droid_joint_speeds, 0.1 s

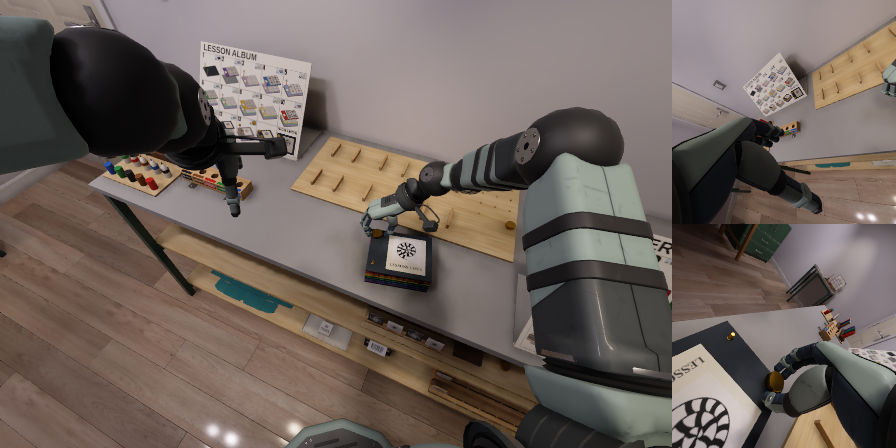R joints 116 20 -2 80 -36 -28 -68, 551 -213 872, -1 1 -100, 36 93 1, 28, tips 13 19 105, 20 60 105, 5 60 105, -8 34 55. L joints 158 13 53 110 53 -19 3, 475 61 1153, 0 0 -100, -100 0 0, 81, tips 13 10 103, 18 -89 104, 3 -89 105, -11 -90 102. Torso joints 729. Base. Camera 129 -17 1457, 62 -13 -77, -21 -98 0

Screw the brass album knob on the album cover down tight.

[-0.03, -0.03, 0.03, -0.04, 0.01, 0.00, 0.03, 0.65, 0.000, 0.000, 0.000, 0.000, 0.000, 0.000, 0.000, 0.000, 0.000, 0.000, 0.000, 0.000, 0.01, 0.00, 0.00, 0.01, 0.00, 0.00, 0.00, 0.00, 0.000, 0.000, 0.000, 0.000, 0.000, 0.000, 0.000, 0.000, 0.000, 0.000, 0.000, 0.000, 0.000, 0.000, 0.000, 0.00]
